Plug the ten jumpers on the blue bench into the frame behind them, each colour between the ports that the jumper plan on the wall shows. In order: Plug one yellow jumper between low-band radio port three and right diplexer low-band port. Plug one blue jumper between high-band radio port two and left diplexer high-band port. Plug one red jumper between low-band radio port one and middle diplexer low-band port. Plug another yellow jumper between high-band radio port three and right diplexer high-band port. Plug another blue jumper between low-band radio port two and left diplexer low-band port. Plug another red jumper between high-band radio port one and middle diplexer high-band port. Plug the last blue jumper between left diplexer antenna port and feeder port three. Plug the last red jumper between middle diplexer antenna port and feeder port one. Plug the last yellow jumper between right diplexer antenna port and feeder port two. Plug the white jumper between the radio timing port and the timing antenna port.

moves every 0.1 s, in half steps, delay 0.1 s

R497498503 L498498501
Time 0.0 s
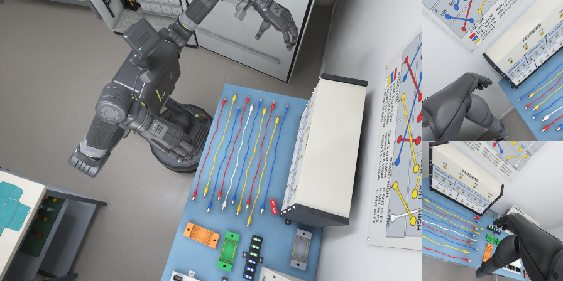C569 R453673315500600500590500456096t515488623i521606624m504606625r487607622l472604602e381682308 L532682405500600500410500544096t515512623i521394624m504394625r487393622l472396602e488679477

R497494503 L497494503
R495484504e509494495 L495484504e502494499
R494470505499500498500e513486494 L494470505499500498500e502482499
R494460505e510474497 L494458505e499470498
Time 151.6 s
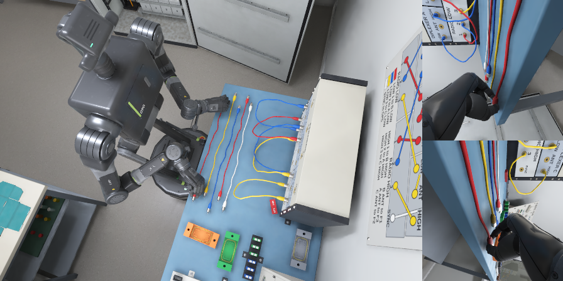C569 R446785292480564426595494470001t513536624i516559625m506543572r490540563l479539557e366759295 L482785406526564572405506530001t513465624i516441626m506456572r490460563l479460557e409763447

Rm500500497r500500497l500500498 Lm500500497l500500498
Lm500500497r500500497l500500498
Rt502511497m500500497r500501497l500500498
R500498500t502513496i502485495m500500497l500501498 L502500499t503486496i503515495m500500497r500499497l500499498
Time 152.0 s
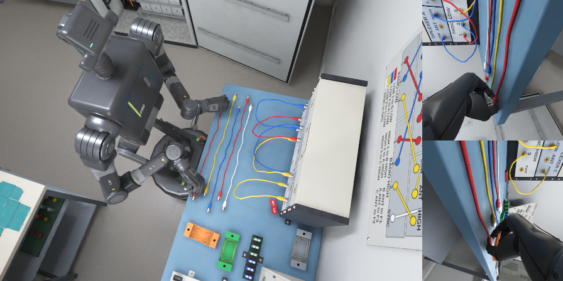C569 R446785292480564426595494470001t513536624i516559625m506544568r490540559l479539554e366759295 L482785406526564572405506530001t513465624i516441626m506456567r490460560l479460554e409763447

R498488501t503515495i503484494m500500497r500501498 L500488500t503485495i503517494m500500497
R498472501t502513496i502486495m500500497r500501498l500501499 L500472500m500500497l500499498
R502456499t502508498i502491497m500501498l500501499 L502456499t502486496i502514495m500499497r500499499
R510444499t501507498i501493498r500502499l500501499e511506515 L510444499t502491498i501509497l500499499
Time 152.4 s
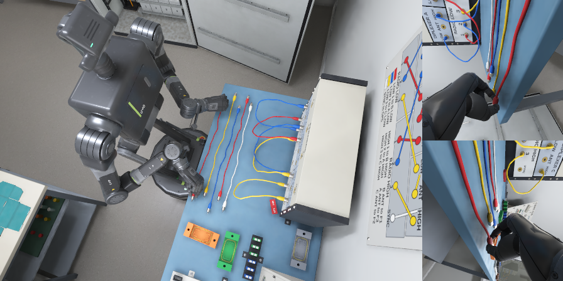C569 R446780292480564426595495470002t514535624i516559625m506544564r490541556l478541552e366760295 L482780406526564572405505530002t513465624i516442626m506455563r490459557l478459551e409763446

R527440493l500501500e524514530 L527442492t502493498i501508498m500500499r500498499
R543442489m500500501r499501501e535518539 L540444487m500500501
R543454489e537516539 L542454487t501492497i501508497r499499500l501500501
R533466492t502509497i502491497e533510523 L534464489
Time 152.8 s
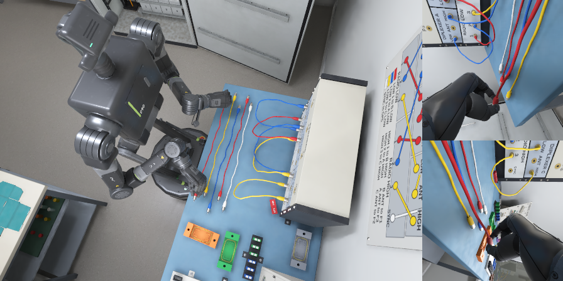C569 R452770290480565426595495470002t514535624i516559626m506545564r490543557l478542552e370762300 L487770404526564572405505530003t514466625i516441626m506455563r490457556l478458551e414764441

R517482495t501508498e518504509 L517482495
Rt501507498i501492498 L506494498
hold
hold
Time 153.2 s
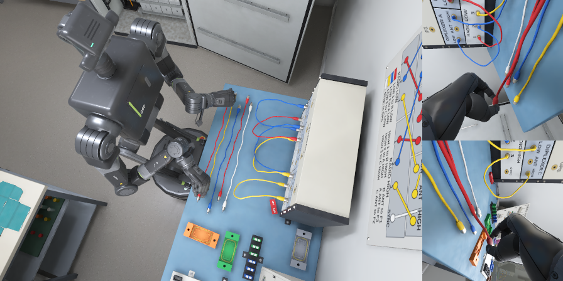C569 R455767289480564426595495470002t514535624i516559626m506545564r489543557l478542552e375763303 L490767403526564572405505530003t513466624i516442625m507455564r490457557l479458552e418765438

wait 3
L502500499
hold
hold
R519488500500494500500 L514488491500506500500
R537474499500486500500 L530474482500514500500
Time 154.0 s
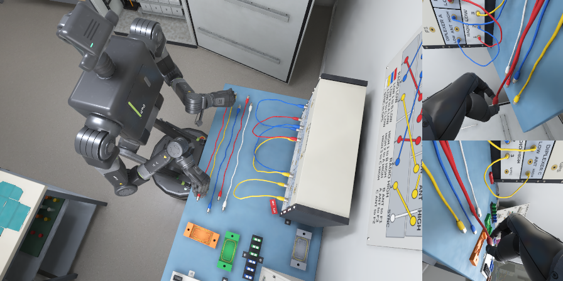C569 R455767289480564426595495470002t514535624i516559626m506545564r489543557l478542552e375763303 L490767403526564572405505530003t513466624i516442625m507455564r490457557l479458552e418765438

R560454498500478500500 L553456469501524502500
R577442497499470503500 L566444458501530502500e573496479
R587434498499466503500 L573434454502534499500t501491498i501508498m500501501
R588434499500464500500t502509498i501491497 L573434454502534499500t502489497i502510497m500501500
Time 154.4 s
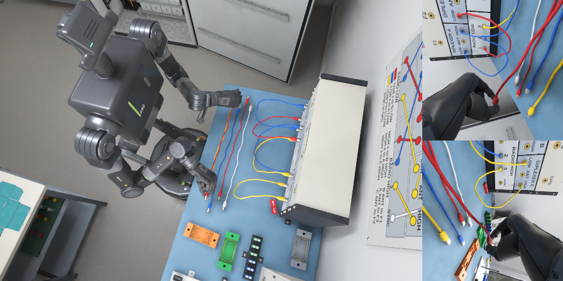C569 R466758289491564424599495484002t514535624i516559626m506545564r489543557l478542552e385763300 L500759397536564568410505544003t513466624i516442625m507455564r490457557l479458552e428764435

R577444511500462500500t502511497i502489496m500500499r500500499 L566442456500536500500t502487496i502512496m500500499l500500499
R563458526500462500500t502513496i502488495e549484476 L554454460500538500500t502486496i502514495e566478504
R550474545500462500500t502514495i502487495l500500499e536488482 L540468466500538500500t502485495i502515494r500500499e557478522
R542484560500460500500t502516495i502485495 L535476470501540502500t502483495i502517494
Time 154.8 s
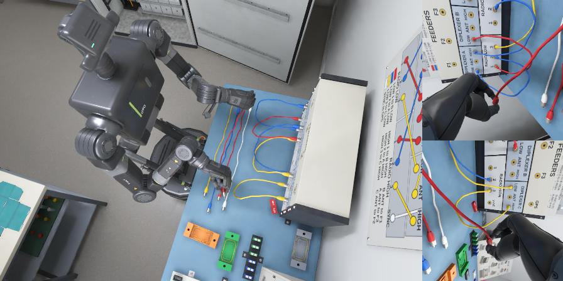C569 R483747291511564424599496511002t514535624i516558625m506545564r490543557l478542552e399760296 L514747387552563557424504565002t513465624i516442626m507455563r490457557l478458551e444761431

R538488566500460500500t502514496i501487496 L531482471501540502500i503516494
R535488564500460500500t503515495i502485494 L528482470500540500500
R536490562501460502500t503516495i503484494 L528482470500540500500
R536490562501460502500t503514495i503486495m500501499 L531482471500540500500
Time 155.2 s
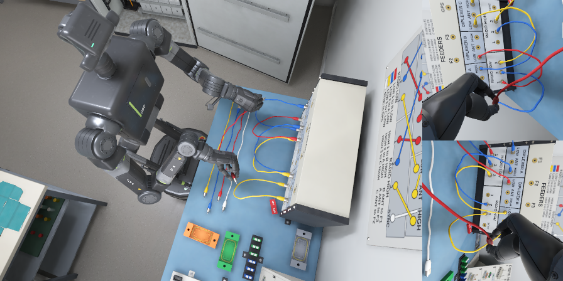C569 R492744304532563429592497539001t513535624i516559626m506545563r490543556l478542551e404759294 L522743380566563540446503584002t513465624i516442626m507455563r490457556l478458551e452757436

R538488561500460500500t503516494i502485494 L532482469500540500500
R537488564500460500500 L533482471501540502500
R536490562501460502500t503516495 L531482471501540502500
R538490561501460502500 L531480471500540500500
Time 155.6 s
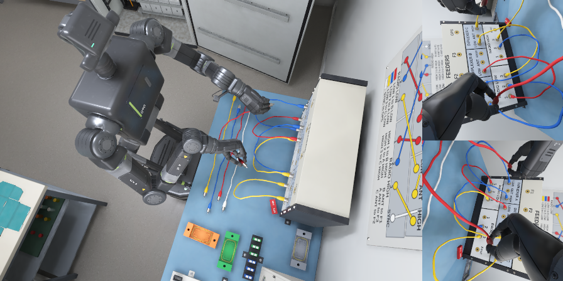C569 R501742318550563441577498563002t513535624i516559625m506546562r490543556l478542551e411756293 L529739373574564520472501596001t512465624i517442626m507455563r490457556l478458551e460752441

R541494556500462500500 L530482469500540500500
R542500547500464500500 L530482469501540502500t504484495
R553520523500468500500 L530482469501540502500
R565542498501472502500 L530482469500538500500
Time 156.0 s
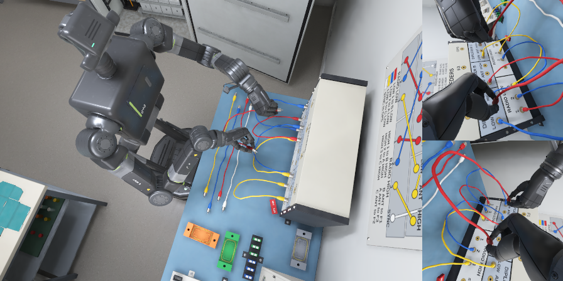C569 R512742332565564458555499584002t513535624i516558625m506546562r490543556l478542551e419751291 L537735365577564496504501600001t513465625i517442626m507455563r490457556l478458551e471743446

R573562479501476502500 L524486476500530500500
R576568470500480500500 L515488483500522500500
R576570468500482500500 Lt504486495i502514495
R569564468500484500500 L499496498500504500500t504491497i501509497
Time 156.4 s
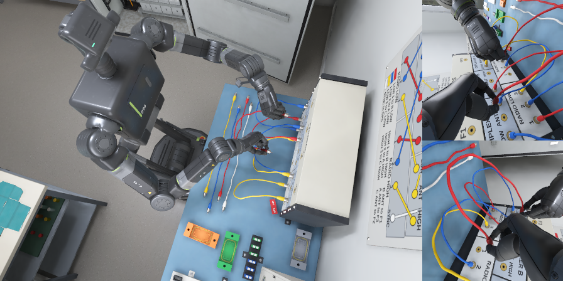C569 R528755328570565469540500591002t513535624i516558625m506546562r490543556l478542551e423747286 L542733360574564482524500597002t513465625i517442626m507455563r490457556l478458551e476738446

R559554473501488497500 Lt503492498i500507498
R546542479 Lm500500501l500500501
R531528486500498500500 Lr500500501
R518518490t502514496i502487496 Li501508497
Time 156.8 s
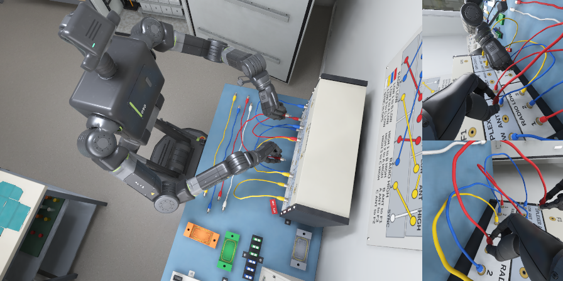C569 R540766324572564474534500594002t513535624i516558625m506546562r490543556l478542551e428743285 L542733360574564481525500597002t514466625i516441626m507455563r490457556l478458551e476738446

R507508496t502509497i501492497r500501499
Rt502507498i501493498m500499501
Rr500500501l501500501
hold
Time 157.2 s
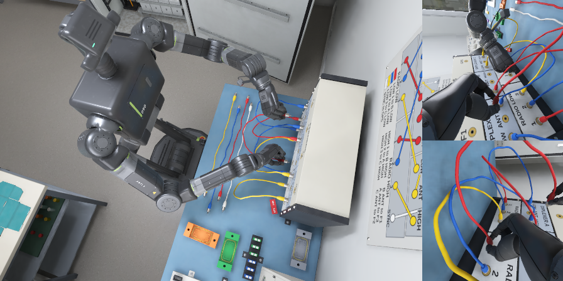C569 R542768323572565474534500594002t514535624i516559625m506545563r490543556l478542551e429743286 L542733360574564481524500597003t514466625i516441626m507455564r490457557l478458552e476738446

Rm500500501
hold
L496496499
R496496499 L493494498
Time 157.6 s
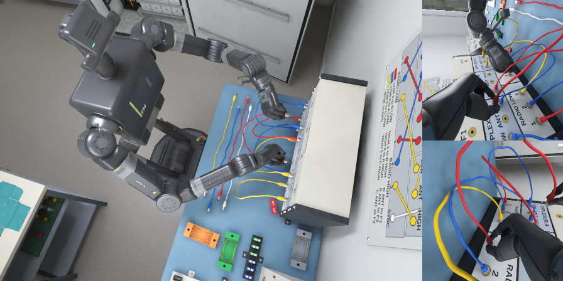C569 R542768323572565474534500594002t514535624i516559626m507545564r490543557l478542552e429743286 L542733360574564481524500597003t514466625i516441626m507455564r490457557l478458552e476738446

Lt500492498
L496496499
hold
hold
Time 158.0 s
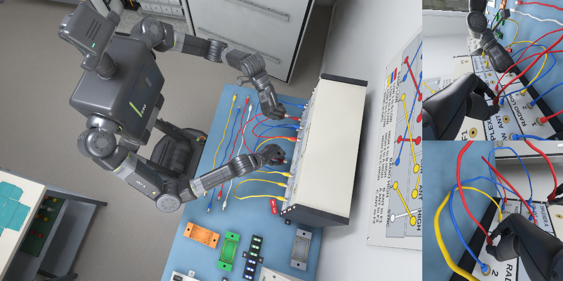C569 R542767323572565474534500594002t514535624i516559626m507545564r490543557l478542552e429743285 L541732360574564481524500597003t514466625i516442625m507455564r490457557l478458552e476738446

hold
R502496499
R508496498
R514496498
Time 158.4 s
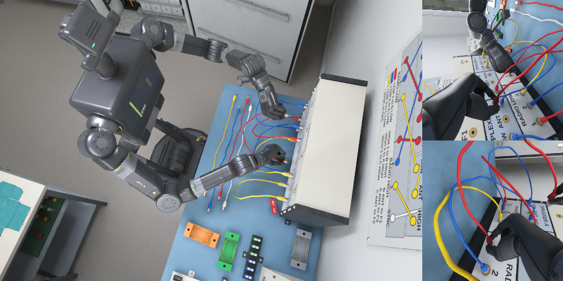C569 R543767323572565474534500594002t514535624i516559626m507545564r490543557l478542552e429742286 L541732360574564481524500597003t514466625i516442625m507455564r490457557l478458552e476738446

R514496498
R511496496499500498500
R509498495498500494500
R503500497495502483500
